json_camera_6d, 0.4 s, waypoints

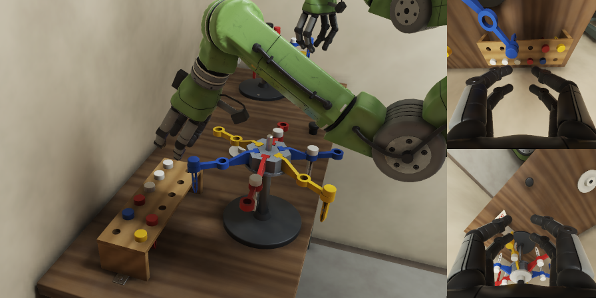R 255 -292 1274, -4 86 52, -86 24 -45, 29, tips 18 -23 146, 18 23 146, -18 23 146, -18 -23 147. L -86 -13 833, -39 67 62, -39 49 -78, 30, tips 18 23 147, 18 -23 146, -18 -23 146, -18 22 146. Base. Camera 647, 3 -85 -52
{"right": {"position": [0.255, -0.292, 1.274], "rotation": [0.511, 0.460, -0.726, -0.859, 0.238, -0.453], "gripper": 0.029, "thumb": [0.018, -0.023, 0.146], "index": [0.018, 0.023, 0.146], "middle": [-0.018, 0.023, 0.146], "ring": [-0.018, -0.023, 0.147]}, "left": {"position": [-0.086, -0.013, 0.833], "rotation": [0.834, 0.548, -0.066, -0.387, 0.495, -0.778], "gripper": 0.030, "thumb": [0.018, 0.023, 0.147], "index": [0.018, -0.023, 0.146], "middle": [-0.018, -0.023, 0.146], "ring": [-0.018, 0.022, 0.146]}, "base": [0.000, 0.000, 0.000]}

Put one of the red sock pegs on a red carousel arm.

{"right": {"position": [0.262, -0.296, 1.281], "rotation": [0.510, 0.464, -0.725, -0.860, 0.246, -0.447], "gripper": 0.029, "thumb": [0.018, -0.023, 0.146], "index": [0.018, 0.023, 0.146], "middle": [-0.018, 0.022, 0.146], "ring": [-0.018, -0.023, 0.147]}, "left": {"position": [-0.139, 0.068, 0.822], "rotation": [0.889, 0.319, 0.328, 0.122, 0.525, -0.842], "gripper": 0.030, "thumb": [0.018, 0.023, 0.147], "index": [0.018, -0.023, 0.146], "middle": [-0.018, -0.023, 0.146], "ring": [-0.018, 0.023, 0.146]}, "base": [0.000, 0.000, 0.000]}
